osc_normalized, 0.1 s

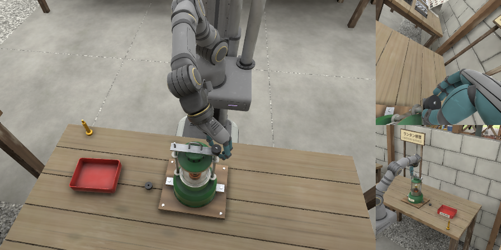R 547 57 290, -1 -1 -100, 57 82 -1, 30, tips 15 18 104, 17 61 105, 3 60 105. Base. Camera 907 43 868, -59 -11 -80, -15 99 -2

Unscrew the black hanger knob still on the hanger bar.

[0.001, 0.001, -0.002, -0.002, -0.002, -0.318, 0.23, 0.000, 0.000, 0.000, 0.000, 0.000, 0.000, 0.000, 0.007, 0.000, 0.000, 0.000, 0.000]
